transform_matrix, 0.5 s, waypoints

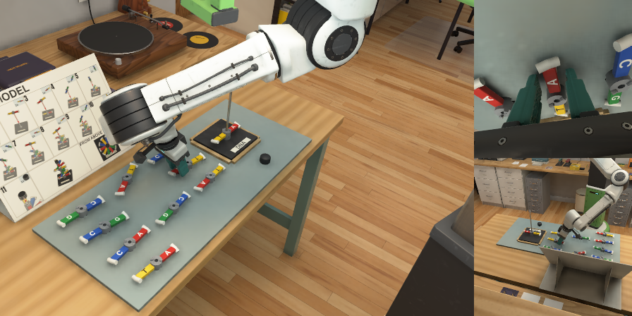R 675 82 812, 7 -34 -94, 98 18 0, 34. Base. Camera -175 612 1683, 58 -51 -63, -59 -80 10
matrix: -0.172 0.983 0.065 0.675 0.923 0.184 -0.338 0.082 -0.344 0.002 -0.939 0.812; gripper: 0.034
base: 0.000 0.000 0.000

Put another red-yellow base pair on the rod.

matrix: -0.172 0.983 0.067 0.675 0.923 0.185 -0.337 0.082 -0.344 0.004 -0.939 0.810; gripper: 0.000
